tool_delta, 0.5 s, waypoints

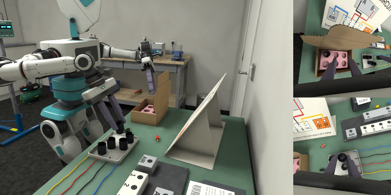R -105 353 692, 43 90 -8, -61 23 -76, 34. L 33 327 1052, 16 82 -56, -21 -52 -83, 43. Base. Camera 479, 0 33 94, 100 0 0

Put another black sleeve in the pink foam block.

R481379449554482531490 L508552454449489462500 B500500500
